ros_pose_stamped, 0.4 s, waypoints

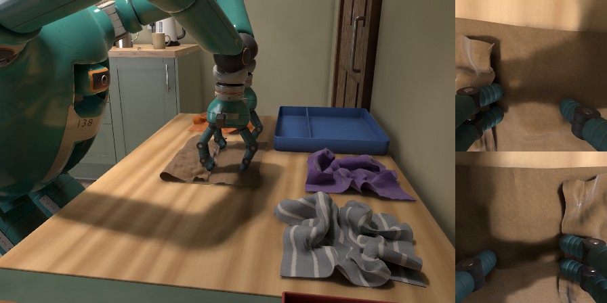R 482 -81 19, -6 0 -100, -100 -1 6, 56, tips 0 -40 145, 12 33 146, -12 33 147. L 483 71 20, -7 1 -100, 100 0 -7, 49, tips 0 34 145, 12 -33 147, -12 -32 147. Base. Camera 614 -861 318, -15 93 -32, 99 16 -1
right_pose: {position: {x: 0.4822, y: -0.0813, z: 0.0187}, orientation: {x: 0.709, y: -0.705, z: -0.024, w: 0.020}}
right_gripper: {position: 0.0559}
right_thumb: {thumb_x: 0.0000, thumb_y: -0.0401, thumb_z: 0.1452}
right_index: {index_x: 0.0115, index_y: 0.0329, index_z: 0.1465}
right_middle: {middle_x: -0.0115, middle_y: 0.0329, middle_z: 0.1466}
left_pose: {position: {x: 0.4834, y: 0.0709, z: 0.0197}, orientation: {x: -0.706, y: -0.707, z: 0.021, w: 0.025}}
left_gripper: {position: 0.0494}
left_thumb: {thumb_x: 0.0000, thumb_y: 0.0340, thumb_z: 0.1452}
left_index: {index_x: 0.0115, index_y: -0.0327, index_z: 0.1466}
left_middle: {middle_x: -0.0115, middle_y: -0.0323, middle_z: 0.1466}
base: {forward: 0.0000, left: 0.0000, turn_left: 0.000}

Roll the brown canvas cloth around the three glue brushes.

right_pose: {position: {x: 0.4784, y: -0.0818, z: 0.0178}, orientation: {x: 0.706, y: -0.707, z: -0.021, w: 0.016}}
right_gripper: {position: 0.0705}
right_thumb: {thumb_x: 0.0000, thumb_y: -0.0479, thumb_z: 0.1453}
right_index: {index_x: 0.0115, index_y: 0.0408, index_z: 0.1465}
right_middle: {middle_x: -0.0115, middle_y: 0.0414, middle_z: 0.1466}
left_pose: {position: {x: 0.4799, y: 0.0702, z: 0.0196}, orientation: {x: -0.706, y: -0.707, z: 0.016, w: 0.022}}
left_gripper: {position: 0.0617}
left_thumb: {thumb_x: 0.0000, thumb_y: 0.0403, thumb_z: 0.1452}
left_index: {index_x: 0.0115, index_y: -0.0386, index_z: 0.1466}
left_middle: {middle_x: -0.0115, middle_y: -0.0386, middle_z: 0.1466}
base: {forward: -0.0001, left: 0.0000, turn_left: 0.000}
